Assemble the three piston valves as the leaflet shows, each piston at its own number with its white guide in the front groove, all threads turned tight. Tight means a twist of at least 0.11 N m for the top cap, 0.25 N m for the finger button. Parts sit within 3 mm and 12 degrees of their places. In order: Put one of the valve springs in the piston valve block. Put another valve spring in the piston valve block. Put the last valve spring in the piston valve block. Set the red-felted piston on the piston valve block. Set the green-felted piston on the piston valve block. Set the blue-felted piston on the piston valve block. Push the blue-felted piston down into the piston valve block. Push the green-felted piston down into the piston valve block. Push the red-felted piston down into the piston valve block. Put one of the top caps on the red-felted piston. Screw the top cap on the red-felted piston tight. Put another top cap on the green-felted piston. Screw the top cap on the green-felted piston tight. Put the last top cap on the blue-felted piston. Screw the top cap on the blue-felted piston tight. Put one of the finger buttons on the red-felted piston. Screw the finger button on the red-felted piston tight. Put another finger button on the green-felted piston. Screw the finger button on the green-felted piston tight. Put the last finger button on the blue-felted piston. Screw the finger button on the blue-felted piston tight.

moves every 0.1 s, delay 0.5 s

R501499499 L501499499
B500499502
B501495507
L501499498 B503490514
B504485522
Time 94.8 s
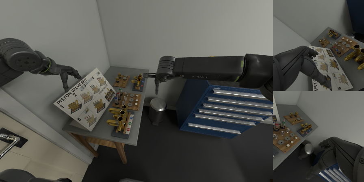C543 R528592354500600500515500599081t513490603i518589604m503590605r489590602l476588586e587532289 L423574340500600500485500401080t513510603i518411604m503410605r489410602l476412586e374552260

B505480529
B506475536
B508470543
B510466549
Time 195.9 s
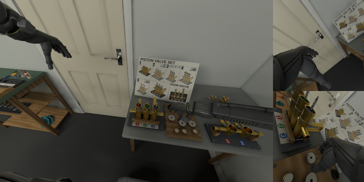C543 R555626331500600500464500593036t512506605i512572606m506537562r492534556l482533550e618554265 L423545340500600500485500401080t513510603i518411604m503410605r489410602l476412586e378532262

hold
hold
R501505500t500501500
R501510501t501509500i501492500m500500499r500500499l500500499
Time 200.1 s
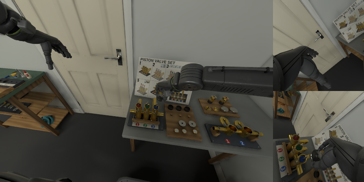C543 R524588333500600500455500589022t513516605i513563605m505538553r492534548l482534543e602532279 L423545340500600500485500401080t513510603i518411604m503410605r489410602l476412586e378532262

R491521498
R498519498
hold
R501505499
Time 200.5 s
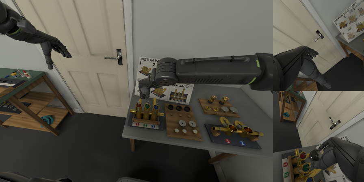C543 R505588334501600500449501586022t513516605i513563606m505538553r491535547l482535543e588531288 L423545340500600500485500401080t513510603i518411604m503410605r489410602l476412586e378532262

hold
hold
hold
hold
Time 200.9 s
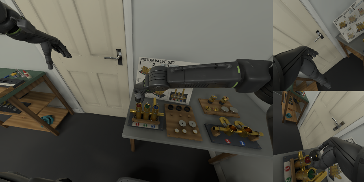C543 R502594334500600500447500585022t513516605i513563606m505538553r491535547l482535543e586535291 L423545340500600500485500401080t513510603i518411604m503410605r489410602l476412586e378532262

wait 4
R501502499e499498500
R501504500
R501506499
R501508499
R501508499
R501508499
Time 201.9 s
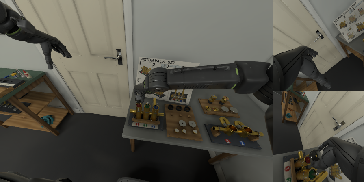C543 R503595334500600500447500585022t513516605i513563606m505538553r491535547l482535543e586535291 L423545340500600500485500401080t513510603i518411604m503410605r489410602l476412586e378532262

R501507499
R501507499
R501509499
R501511498
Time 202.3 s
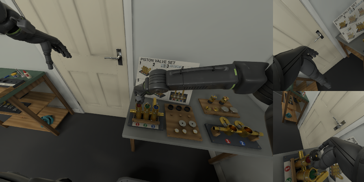C543 R503597334500600500447500585022t513516605i513563606m505538553r491535547l482535543e585536291 L423545340500600500485500401080t513510603i518411604m503410605r489410602l476412586e378532262

R501513498
R501512498t500513497i501486497r500501500
R501511499
R501508499
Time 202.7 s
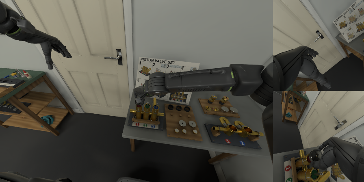C543 R503600334500600501447500585022t513516605i513563606m505538553r491535547l482535543e585537292 L423545340500600500485500401080t513510603i518411604m503410605r489410602l476412586e378532262

R501505499
R501502499500503500500
R501501499500519500500
R501501499500538500500e476498510
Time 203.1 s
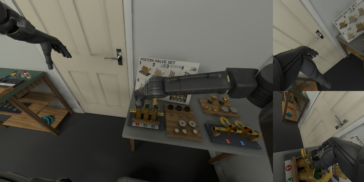C543 R503604334500600500447500585022t513516605i513563606m505538553r491535547l482535543e585540292 L423545340500600500485500401080t513510603i518411604m503410605r489410602l476412586e378532262

R501501498500552500500e462487512
R501500498500558500500e447469510
R501500498500560500500e434460506
R502500499500561499500e429459501
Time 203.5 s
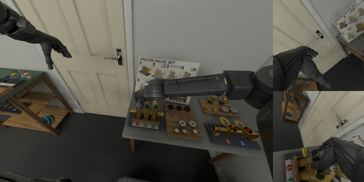C543 R503606334500600500449500586022t513516604i513563606m505538553r491536547l482535543e585541293 L423545340500600500485500401080t513510603i518411604m503410605r489410602l476412586e378532262

R502500499501561499500e432473499
R502499499501558499500e436480495
R502499499501541499500
Re474493496
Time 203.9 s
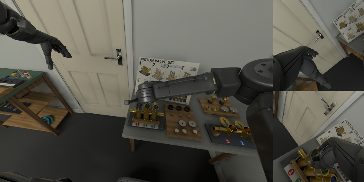C543 R503606334499600499503501600022t513516604i513563605m505538553r491536547l482535543e570534296 L423545340500600500485500401080t513510603i518411604m503410605r489410602l476412586e378532262

hold
R502500499500502500500
hold
hold
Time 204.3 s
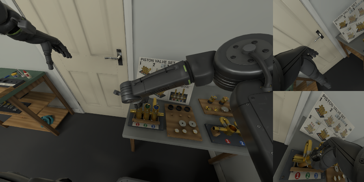C543 R503606334500600500566500575022t512515604i513562605m505538553r491536547l482535543e550525295 L424545340500600500485500401080t513510603i518411604m503410605r489410602l476412586e379532262

Rt501507499i501494499
Rt500499500i500499500
Ri500501500
Rt500499500i500502500
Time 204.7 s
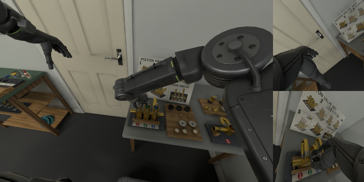C543 R503606334500600500574500567022t513515604i513562605m505538553r491536547l482535543e547524295 L424545340500600500485500401080t513510603i518411604m503410605r489410602l476412586e379532262

Rt500499500i500503500
Rt500498500i500503500
Rt500493500i500507500m500499504r500500501l500499503
Rt500495500m500500505r500498505
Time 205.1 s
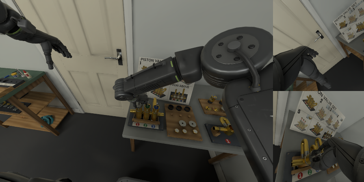C543 R503606334500600500574500567025t513512604i513563605m505538553r491536547l482535543e547524295 L424545340500600500485500401080t513510603i518411604m503410605r489410602l476412586e378532262

Ri500505500m500500505r500499504l500498505
Rm500500505
R501497499m500499504r500500502l500500502
R502494500m500499504l501500501
R504493502r500500502l501500501
R507494504m500500501l501500501
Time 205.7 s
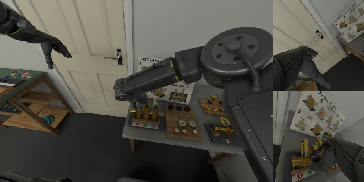C543 R503606334500600500574500567034t513507604i513570605m505537557r491535550l482534545e547524295 L424545340500600500485500401080t513510603i518411604m503410605r489410602l476412586e378532262

R506496509500498500500r500500502l500500502
R502497515500494500500e505508504
R500499520500491500500e507513506
R502500522500490500500t501504500r500499501e511516507
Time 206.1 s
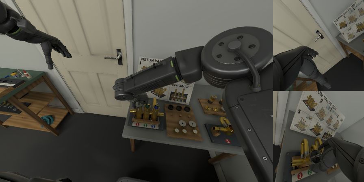C543 R503605334500600500574500567035t513506604i513571605m505536562r491534553l482533548e548524295 L424545340500600500485500401080t513510603i518411604m503410605r489410602l476412586e378532262

R507502520500490500500t501504500e515516507
R513501516501490500500t502508501e518510504
R518501510501489500500t499510501e518499499
R520501503501489500500t495512500e517491495
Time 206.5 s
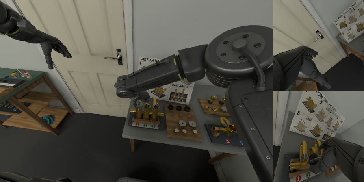C543 R504604338500600500572500570037t512504604i513571605m505536562r491534555l482533550e550525296 L424545340500600500485500401080t513510603i518411604m503410605r489410602l476412586e378532262

R519501494500489500500t491510500e516488494
R515500486500489500500t490504499
R508499482500489499500t492500500
R500499481500489500500t497497500
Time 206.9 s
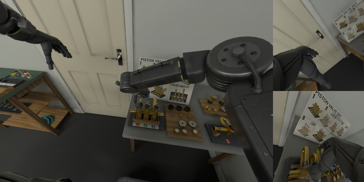C543 R506604345500600500563500577040t519501604i513571605m505536562r492534555l482533550e556529297 L424545340500600500485500401080t513510603i518411604m503410605r489410602l476412586e379532262

R492500482500489500500t500495500
R486500485500489500500t502495500
R481500490500489500500t504493500
R478500496500490500500t505493501
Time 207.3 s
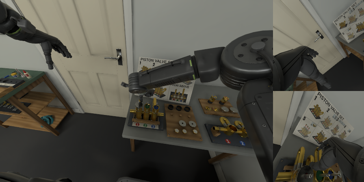C543 R511604343500600500553500585028t512514604i513571605m505536562r492534555l482533550e561524294 L424545339500600500485500401080t513510603i518411604m503410605r489410602l476412586e378532262

R478501504500490500500t506494501
R481501511500490500500t506496501e488505503
R486501516500489500500
R493501519501489500500t505499500
